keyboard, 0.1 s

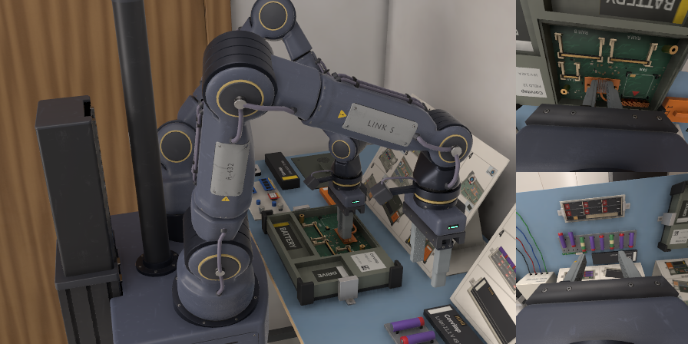R 253 602 849, 0 100 0, -25 0 97, 60. L 179 801 1279, 0 100 0, -26 0 97, 17. Base. Camera 845, -1 45 89, 100 3 0

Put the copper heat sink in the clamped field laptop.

L> f1 x17
